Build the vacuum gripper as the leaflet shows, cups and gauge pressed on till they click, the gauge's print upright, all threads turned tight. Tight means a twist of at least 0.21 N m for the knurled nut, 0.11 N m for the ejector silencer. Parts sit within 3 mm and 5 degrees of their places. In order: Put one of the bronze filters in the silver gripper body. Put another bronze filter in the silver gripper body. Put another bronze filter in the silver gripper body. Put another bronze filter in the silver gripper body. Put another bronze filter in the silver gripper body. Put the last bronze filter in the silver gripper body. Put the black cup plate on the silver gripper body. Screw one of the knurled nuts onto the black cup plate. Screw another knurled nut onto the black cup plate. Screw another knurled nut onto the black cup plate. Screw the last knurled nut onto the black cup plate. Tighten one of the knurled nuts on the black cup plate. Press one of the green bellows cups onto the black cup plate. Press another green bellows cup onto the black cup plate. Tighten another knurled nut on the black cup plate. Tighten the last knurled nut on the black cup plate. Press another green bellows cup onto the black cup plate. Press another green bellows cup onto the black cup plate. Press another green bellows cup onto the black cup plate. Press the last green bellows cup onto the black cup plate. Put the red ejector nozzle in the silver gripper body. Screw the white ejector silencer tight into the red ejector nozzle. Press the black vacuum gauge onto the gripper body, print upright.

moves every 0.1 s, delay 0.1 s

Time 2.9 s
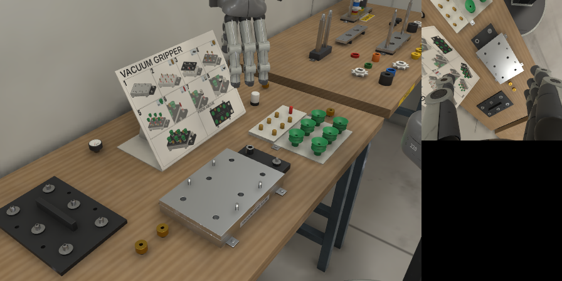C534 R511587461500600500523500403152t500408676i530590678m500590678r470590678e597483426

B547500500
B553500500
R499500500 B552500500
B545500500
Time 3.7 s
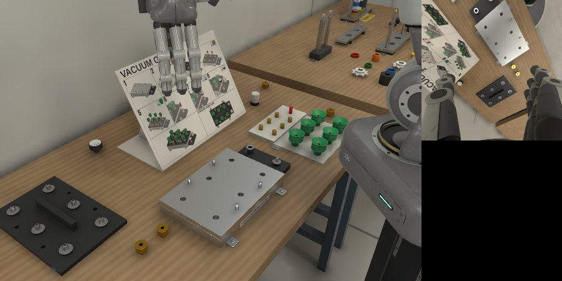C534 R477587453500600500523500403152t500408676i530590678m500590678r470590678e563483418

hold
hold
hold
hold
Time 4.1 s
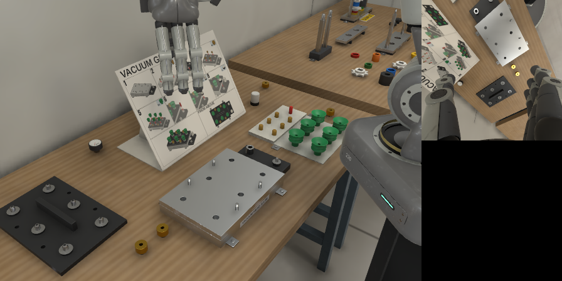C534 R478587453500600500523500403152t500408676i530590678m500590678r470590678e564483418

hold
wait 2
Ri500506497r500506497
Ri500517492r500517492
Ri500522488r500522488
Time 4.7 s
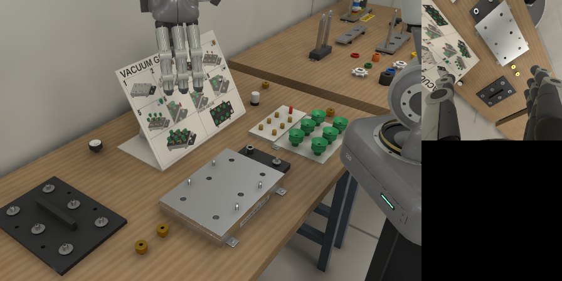C534 R478587453500600500523500403152t500408676i530591678m500590678r470591678e564483418

Ri500522487r500522487
Ri500518488r500518488
Ri500514489r500514489
hold
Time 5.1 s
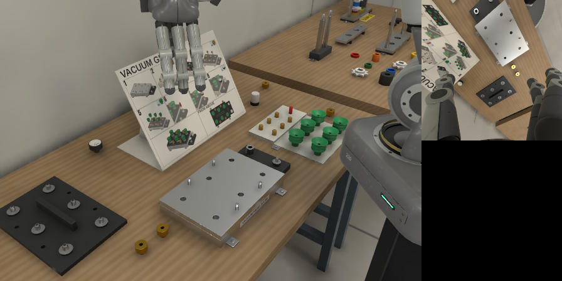C534 R478587453500600500523500403152t500407676i530617664m500590678r470617664e564483418

hold
R506495507500504500500t500504500m500496500
R513491516500508500500t500512500m500488500
R523492526500514500500
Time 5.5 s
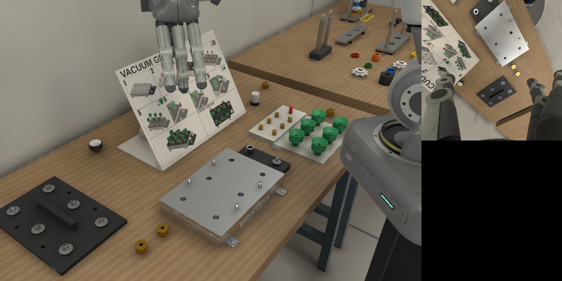C534 R479586454500600500521500402152t500408676i530625657m500589678r470625657e564482418

R530497534500519500500t500510499m500490499
R534501540500522500500t500508499m500490499
R536505543500523500500t500507500m500489500
R537508544500524500500t500507500m500488500
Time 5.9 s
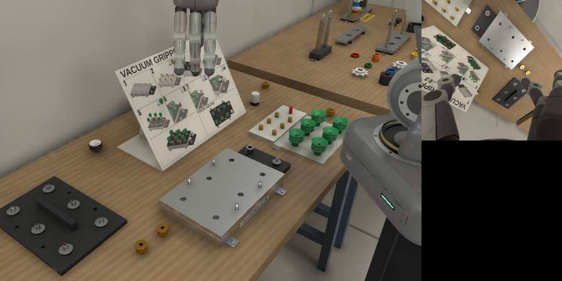C534 R492585469500600500494500400130t500421676i530625657m500574678r470625657e569481418

R537512544500524499500t500507500m500487500
R535518542500523499500t500507500m500488500
R534523541501522500500t500508500m500488500
R533527539501520500500t500508499m500488500
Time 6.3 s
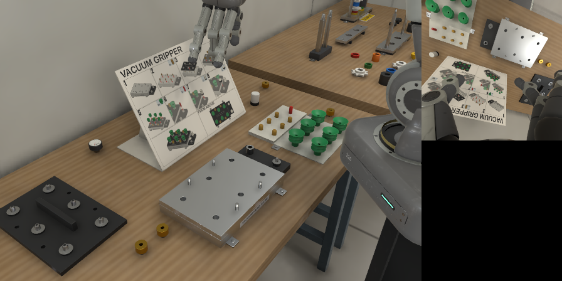C534 R508590488500600499458499409107t500429676i530625657m500560678r470625657e570482422

R531531537500519500500t500509500m500488500
R529537535501518500500t500509500m500488500
R526541532501517500500t500510500m500488500
R523544527501515500500t500510500m500488500
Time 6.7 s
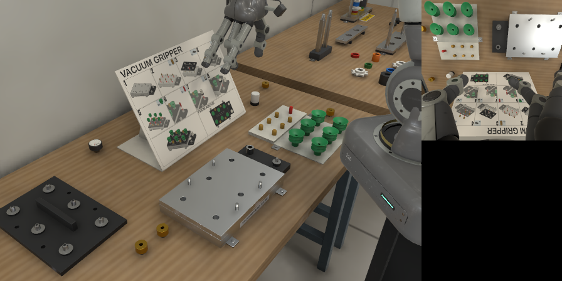C534 R522604505500600499433500426084t500438676i530625657m500546678r470625657e567486432

R521547525501513500500t500510500m500488500
R518551521501512500500t500510500m500489500
R516553519501510500500t500512500m500495500
R513553515501508500500t500512500m500496500
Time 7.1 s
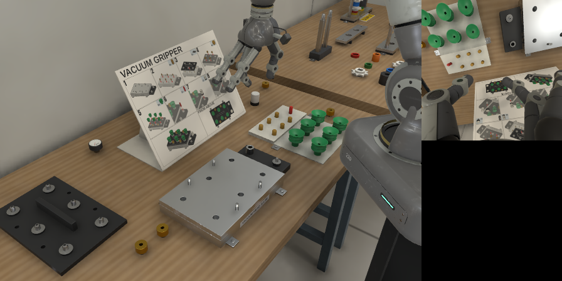C534 R532625516500600499418500443060t500449676i530625657m500532678r470625657e562494446

R510552513501506500500t500512500
R507547509501505501500t500512500
R505540507501504501500t500504500
R503530504t500509497i500497503m500484495r500497503
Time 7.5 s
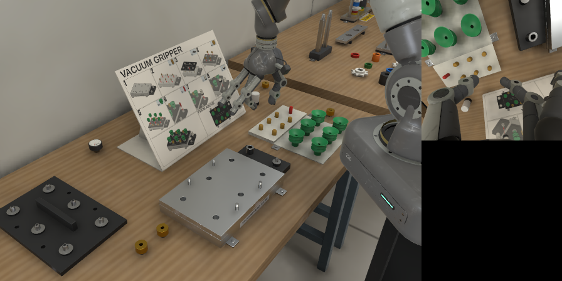C534 R537648522500600499412500452043t500462676i530625657m500528678r470625657e558505460

R501522502501501500500t500504500i500500501m500499500r500500501
R500512501t500505500m500502501
R500503500t500501500m500504501
Rt500502500m500504501
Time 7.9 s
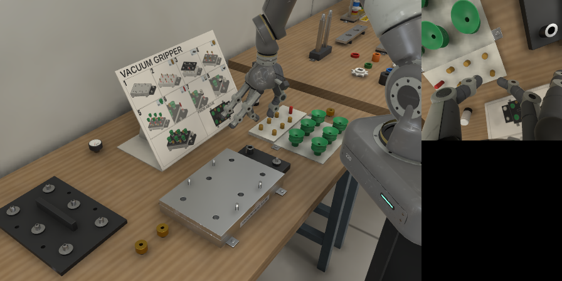C534 R538659523500600500411500455032t500468675i530624657m500524677r470624657e556511466

Ri500501499r500501499
R499501499t500503501m500497501
R499506498t500504500
R498512497t500504500m500495500
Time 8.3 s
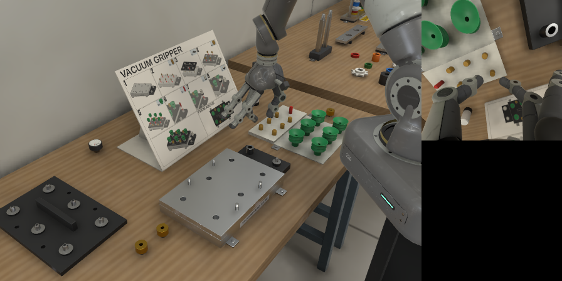C534 R538659523500600500411500454033t500470676i530623658m500526678r470623658e556511466

R498514498t500505500m500494500
R499513499t500505500m500494500
R500510499m500495500
R500508499t500505500m500494500
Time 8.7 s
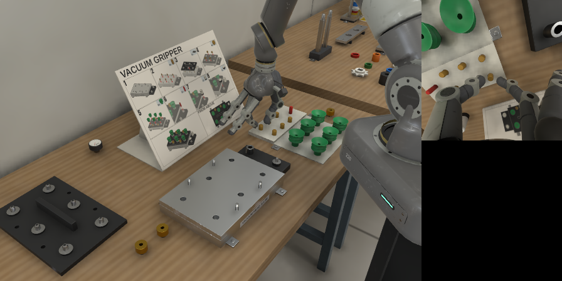C534 R537664522500600500411500454021t500475676i530623658m500519678r470623658e555514468

R500504500t500505500m500494500
Rm500494500
Rt500505500m500494500
Rt500503499i500501499m500494498r500501499
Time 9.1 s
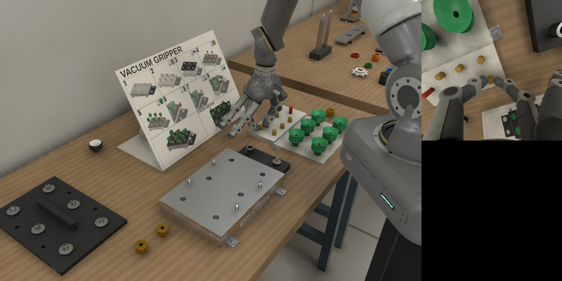C534 R537666522500600500411500454011t500479676i530623659m500514679r470623659e555516469

Rt500507497i500498502m500487494r500498502
R500501500t500512495i500494505m500480490r500494505
R500498500t500511495i500491507m500483491r500491507
R500489500t500506497i500490507m500490495r500490507
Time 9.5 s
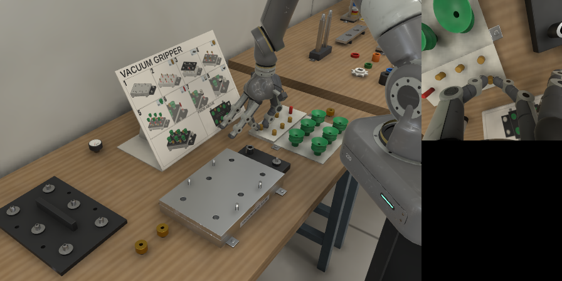C534 R537666522500600500411500454008t500480676i530620661m500512678r470620661e555516469

R499477498t500505498i500493505m500492496r500493505
R495468491500501500500
R489464482500502500500i500501499m500492497r500501499
R480468469500503500500m500490496
